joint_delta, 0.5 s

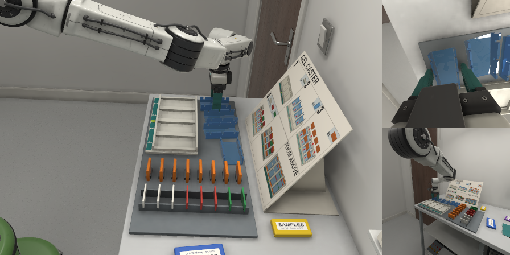R joints -3 70 -94 56 -104 75 -120, 805 344 33, 0 0 -100, 2 -100 0, 70. Torso joints 557. Base. Camera 686 -802 707, 3 82 -57, 100 0 5

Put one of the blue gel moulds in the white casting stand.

R500500500500500500500479 B500500500
